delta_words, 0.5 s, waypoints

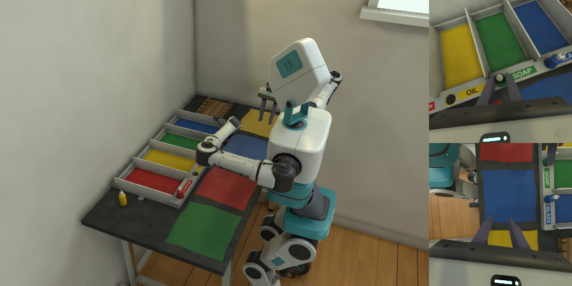R 282 1089 1658, -15 97 -22, -83 0 55, 46. L -18 1184 1521, -45 84 31, 57 0 82, 29. Base. Camera 2058, 1 60 80, 100 -1 0

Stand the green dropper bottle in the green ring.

R right 1 away 1 L down 6 close 4 B500500500
